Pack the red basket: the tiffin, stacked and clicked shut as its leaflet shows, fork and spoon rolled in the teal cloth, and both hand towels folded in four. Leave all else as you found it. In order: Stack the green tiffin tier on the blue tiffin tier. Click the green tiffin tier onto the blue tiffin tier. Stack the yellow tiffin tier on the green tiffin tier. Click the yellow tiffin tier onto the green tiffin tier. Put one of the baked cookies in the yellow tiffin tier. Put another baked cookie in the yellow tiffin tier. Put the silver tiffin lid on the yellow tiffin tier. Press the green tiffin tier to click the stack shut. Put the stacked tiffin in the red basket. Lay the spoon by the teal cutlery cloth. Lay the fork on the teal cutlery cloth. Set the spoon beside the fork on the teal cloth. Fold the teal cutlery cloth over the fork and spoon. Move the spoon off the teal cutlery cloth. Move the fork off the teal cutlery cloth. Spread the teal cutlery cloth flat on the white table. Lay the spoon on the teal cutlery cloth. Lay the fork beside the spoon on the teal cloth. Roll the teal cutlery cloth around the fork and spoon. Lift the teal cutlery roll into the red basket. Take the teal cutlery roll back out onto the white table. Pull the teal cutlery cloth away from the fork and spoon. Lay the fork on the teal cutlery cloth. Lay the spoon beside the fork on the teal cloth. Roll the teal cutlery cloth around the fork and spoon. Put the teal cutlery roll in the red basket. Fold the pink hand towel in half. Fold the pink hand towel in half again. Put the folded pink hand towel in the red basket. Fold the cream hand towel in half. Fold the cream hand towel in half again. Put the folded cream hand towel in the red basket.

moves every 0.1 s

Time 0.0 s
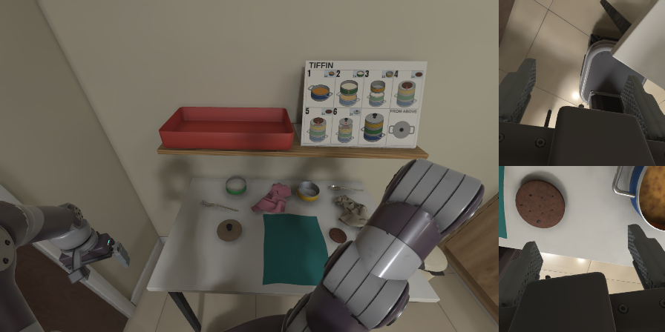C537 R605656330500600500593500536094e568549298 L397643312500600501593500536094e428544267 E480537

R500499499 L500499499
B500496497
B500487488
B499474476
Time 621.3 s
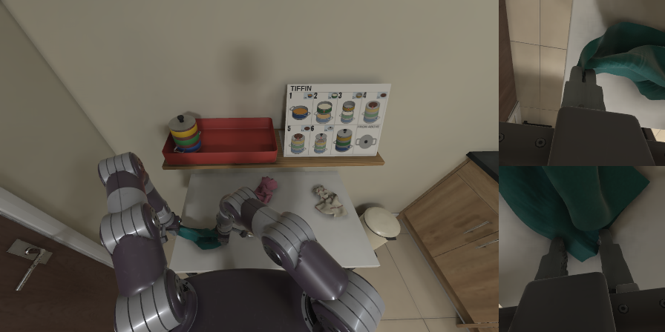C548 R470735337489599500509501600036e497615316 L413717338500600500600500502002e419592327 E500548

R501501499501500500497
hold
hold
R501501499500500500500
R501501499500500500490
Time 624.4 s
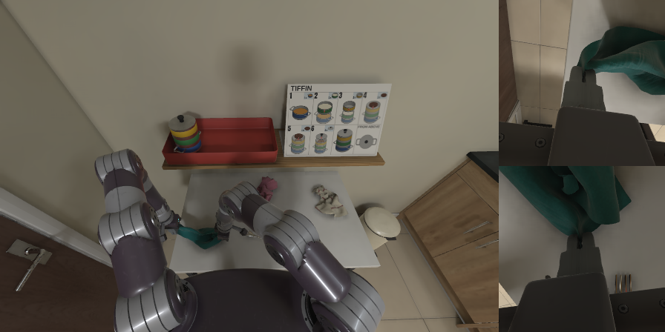C548 R471729337489599501509500600003e498607315 L414714338500600500600500502002e420587326 E500548

R506469498 L503481499500501500500
R506469499 L504481499
R507470499499499499500 L505481499
R509470499 L507480498
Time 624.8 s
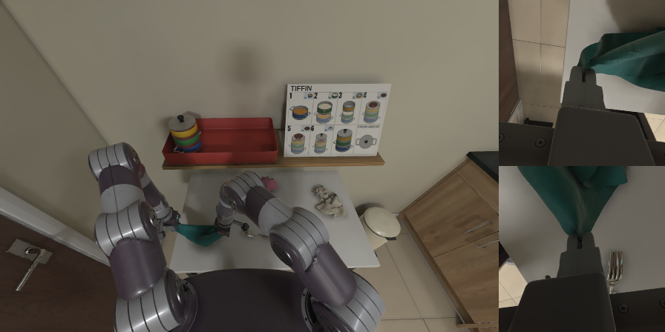C548 R473716337489599501509500600003e500595315 L415706338500600500600500501002e422580324 E500548

R510470499 L509479498
R511471498 L511478497
R513471498 L512478497
R514471498 L511478497
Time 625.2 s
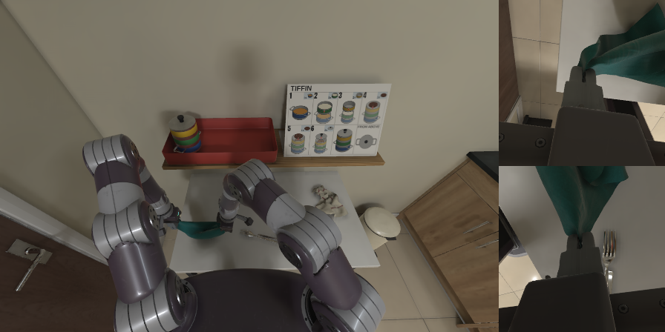C548 R477702336490599501508500600003e504583313 L419696337500600500600500501002e427572321 E500548

R513471498 L511478497
R513471498 L510477496
R512471498 L508476496
R511471497 L505476496
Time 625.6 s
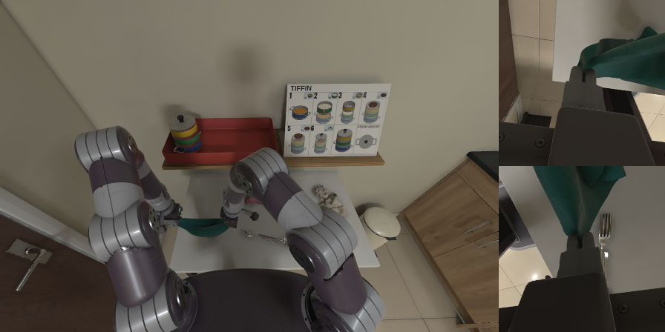C548 R482690336490599501508500600003e509572310 L423687336500600501600500501002e431563317 E500548

R509470497 L503475496
R508470497 L502475495
R507471497500500500500 L501475495
R505476497 L501479495
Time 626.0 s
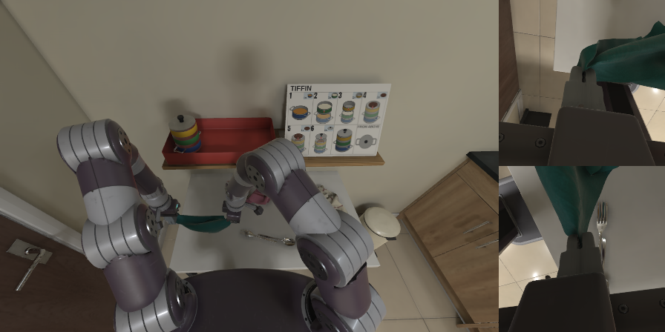C548 R486678335490599501508500600003e515562306 L424677335500600501600500501002e434555311 E500548

R504482497 L501484496
R502490498 L501491498
R501496499
hold
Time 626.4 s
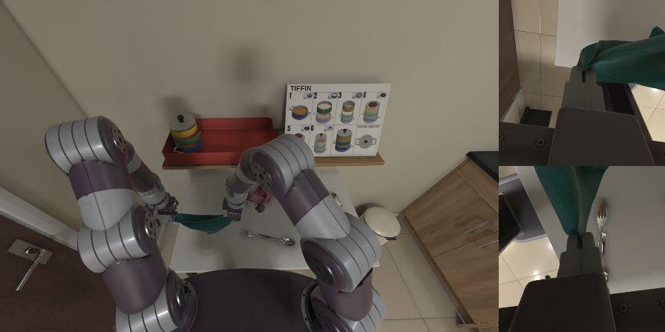C548 R486673335490599500508500600003e516559304 L424673334500600500600500501002e434552308 E500548

hold
L501499499500500501500
hold
hold
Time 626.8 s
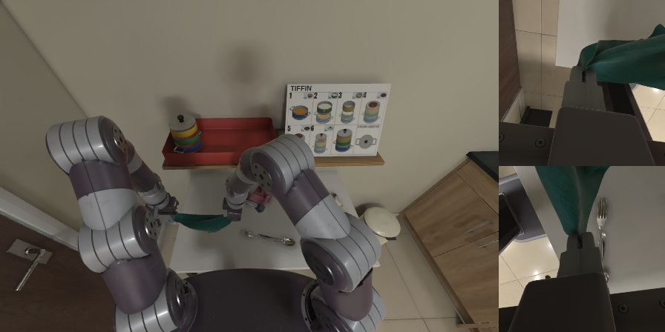C548 R486673335490599500508500600003e516559304 L424673334500600500600500501002e435552308 E500548

R502499498
hold
hold
hold
hold
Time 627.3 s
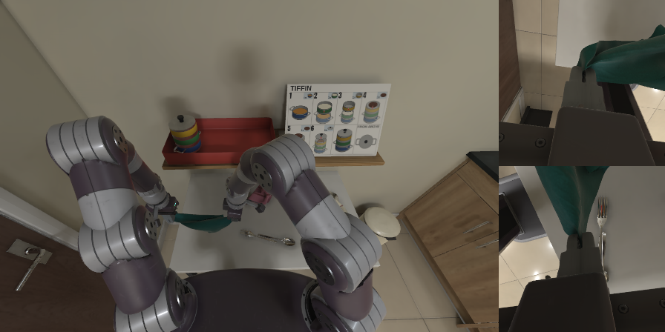C548 R487673334490599500508500600003e516558304 L424673334500600500600500501002e435552308 E500548

hold
hold
hold
hold
hold
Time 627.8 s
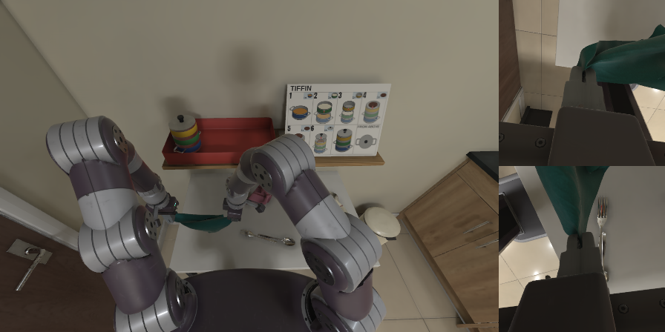C548 R487673334490599500508500600003e516558304 L424673334500600500600500501002e435552308 E500548

R499500499 L503493499
R497502499 L506486499501500500500
R495503499 L510477499
R493503499 L512472499502500500500
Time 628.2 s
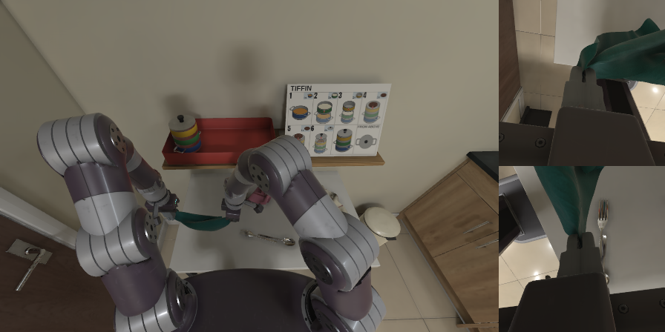C548 R485675334490599500508500600003e515559304 L426666334499600501600501501002e438548304 E500548

R493503499 L514470499502500500500
R493502499 L514470499502500499500
R492501499 L514470499502500499500
R492501499 L515470499502500500500
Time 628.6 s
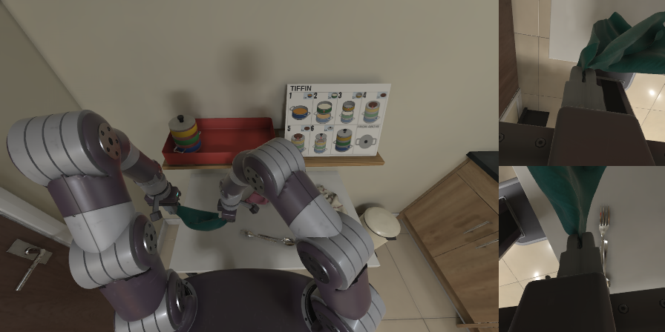C548 R481676334490599500509501600003e513561304 L432654334500600505600500501002e444541295 E500548

R492501499501500500500 L515470499502500500500
R493500499 L515470499502500500500
R492499499 L516469500503500499500
R491498499 L518468500504500500500
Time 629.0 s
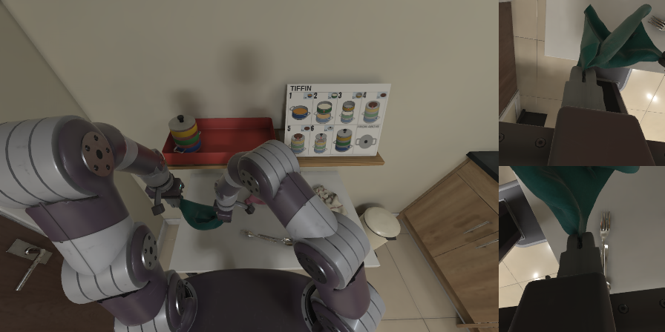C548 R477676334490600501509500600003e511562304 L438641334500600509600500502002e449535283 E500548

R490497499 L519467500504500500500
R490496499500500501500 L520465500504500500500
R491496499 L520466499503500499500
R491496499 L520467499503500499500
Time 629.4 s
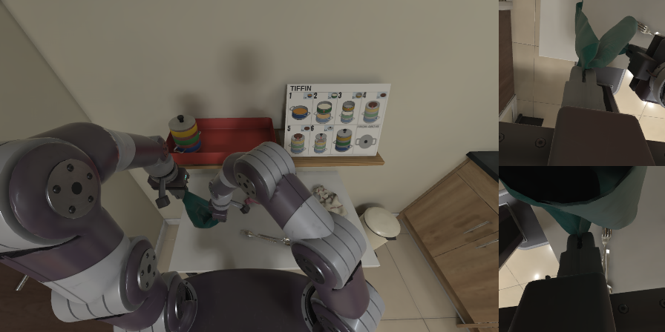C548 R473675334490599501509500600003e509563304 L446627334500599514600500502002e454532271 E500548

R492496499 L518471500504500500500
R493497498500500500510 L515474500504500500500
R496497498500500500504 L512480500503501500500
R498497499500500500509 L509485500503501500500
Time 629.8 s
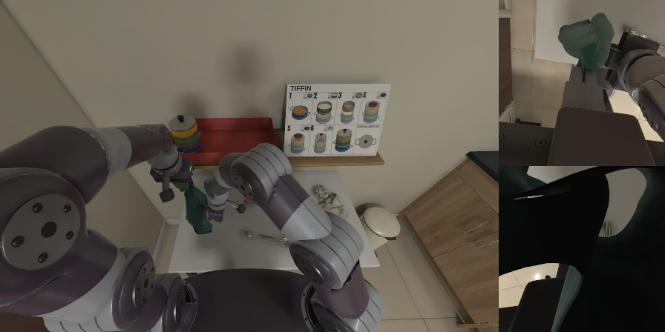C548 R470674334490599501509500600004e508563303 L452618334499598520600500501002e455531262 E500548

R501497499 L507489500503500500500
R504498499500500500535 L505491499
R507498498 L504494499
R508498497 L503496499501500500500
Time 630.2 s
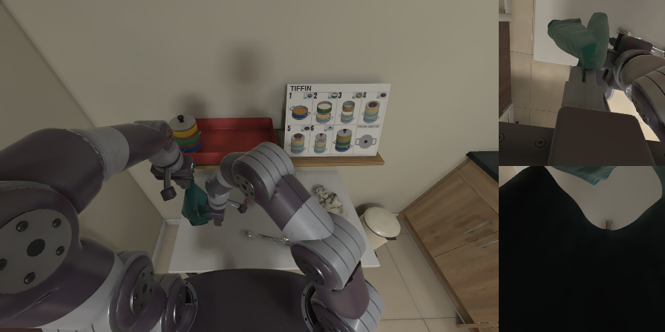C548 R471673334490599501509500600039e508562303 L453615334500598522600500502002e456531259 E500548

R510498497501502503500
R512497496501503506504
R516495493501504507500
R520493492502504507500
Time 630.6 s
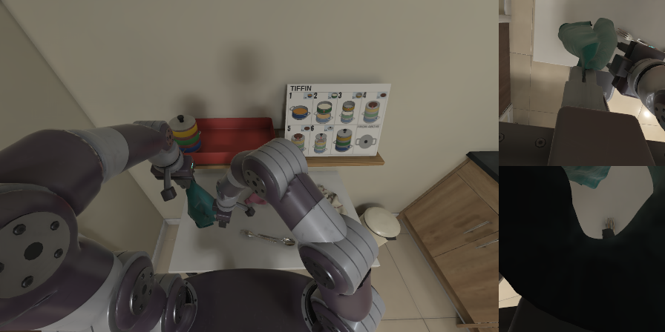C548 R477672332482598503513500599043e513559302 L453615334500597522600500502002e456531259 E500548

R525492489502504506500
R529492488501504506504
R532491486501504506500
R535490484501503507500
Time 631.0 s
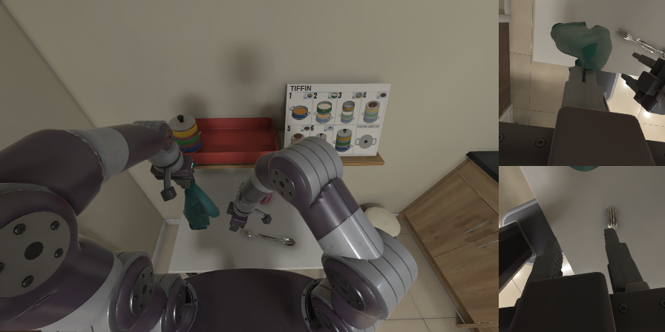C548 R489668327473596506519499598047e523554296 L453615334500597522600500502002e455531259 E500548

R540489482501503507500
R541488481501504506500
R535490483500503505500e527493476
R526493487500502503503e517494486
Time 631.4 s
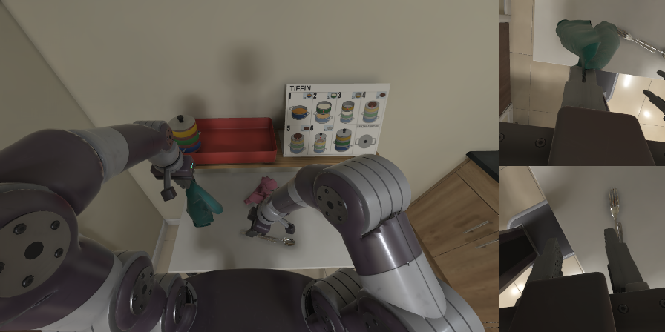C548 R504664322464593509524499597047e538551285 L453614335500597522600500502002e455531259 E500548

R514497493e508496494
Re502498499
hold
hold
